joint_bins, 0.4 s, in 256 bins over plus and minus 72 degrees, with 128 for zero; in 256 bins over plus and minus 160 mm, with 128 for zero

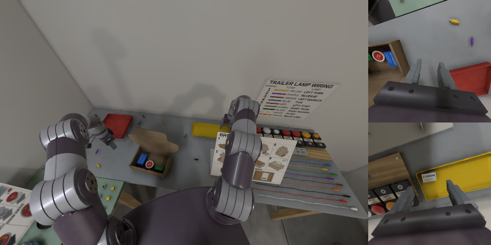R joints 36 60 15 58 0 46 -6, 487 -496 110, 1 0 -100, 50 86 0, 82. L joints 11 41 31 60 0 47 -61, 545 277 162, 1 0 -100, 77 64 0, 42. Torso joints 843. Base. Camera 18 -24 856, 62 -19 -76, -29 -96 0

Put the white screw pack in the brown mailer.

127 143 128 119 128 122 130 174 128 128 128 128 128 128 128 114 128 128 128 128
